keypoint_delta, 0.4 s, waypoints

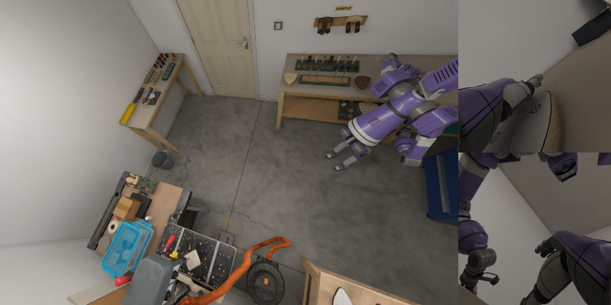R 1287 1424 847, 56 0 83, 0 -100 0, 96, tips 15 -12 123, 21 106 124, 4 106 125, -13 107 122. L 1418 1478 1228, 26 88 39, -49 47 -73, 0, tips 64 -96 80, 23 -80 105, 4 -84 111, -13 -79 105. Base. Camera 1553, -20 90 38, 98 21 0

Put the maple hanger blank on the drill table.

R500500500t500500500r500500500 L462501429503500497504500496t500500499i500500500m500500500r500501501
